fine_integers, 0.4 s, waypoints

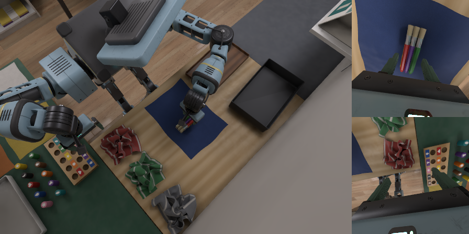R 336 -351 240, 0 0 -100, 0 -100 0, 110. L 516 38 56, -1 -1 -100, -100 4 1, 60. Base. Camera 701 -241 1004, -23 23 -94, 70 71 0
33597,-35121,23956,-31415,1,-5,11000,51617,3757,5596,21660,-22539,8,6006,0,0,0

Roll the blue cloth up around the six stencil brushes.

33617,-35119,23951,-31415,3,-7,11000,52176,4187,6404,21654,-22531,6,3206,1,0,0
